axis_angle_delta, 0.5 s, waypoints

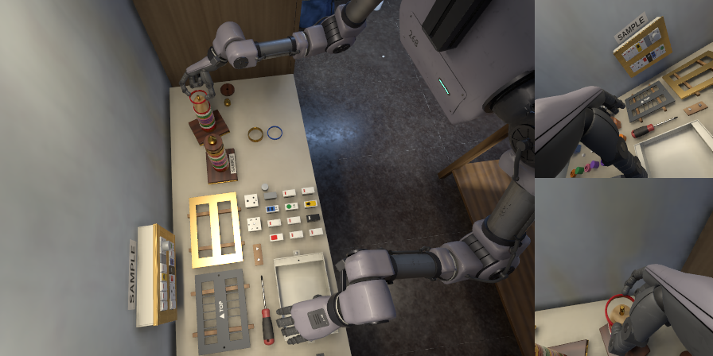R 541 -356 212, 27 48 -84, 80 -60 -8, 32, tips 16 14 114, 24 77 115, 5 45 63, -12 43 56, -28 40 51. L 433 359 258, 0 0 -100, -100 0 0, 96, tips 15 12 123, 26 -105 124, 5 -106 125, -16 -106 122, -40 -102 103. Base. Camera 505 304 1062, -11 -34 -93, -95 30 0

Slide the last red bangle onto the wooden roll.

right position: 0.0 0.0 -3.6; rotation: 0.83 -0.50 -0.24 0.4; gripper: 1.6; thumb: 0.2 2.2 -0.6; index: -0.2 -2.0 -0.8; middle: 0.0 0.0 0.0; ring: 0.0 -0.1 0.1; little: 0.0 0.0 0.0
left position: 0.0 0.0 0.0
base: 0.0 0.0 0.0
